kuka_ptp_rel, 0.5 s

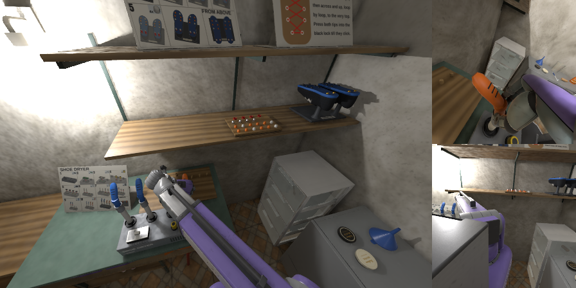R joints -49 91 98 142 103 -53, 513 346 247, 23 6 -97, 22 -98 0, 22, tips 15 26 122, 24 65 123, 6 62 124, -8 31 78, -18 32 70. Torso joints 708. Base. Camera 43 176 922, 80 2 -60, 3 -100 0

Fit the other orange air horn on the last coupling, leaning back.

PTP_REL {A1 -4.39, A2 -2.30, A3 -51.4, A4 -7.09, A5 -6.76, A6 13.82}
GRIP(5.4)
SET_thumb({thumb_x 1.1, thumb_y 6.8, thumb_z -2.1})
SET_index({index_x -0.4, index_y -4.9, index_z -0.9})
SET_middle({middle_x 0.1, middle_y -3.6, middle_z -1.8})
SET_ring({ring_x 0.1, ring_y -1.5, ring_z -6.7})
SET_little({little_x 2.5, little_y -1.1, little_z -8.1})
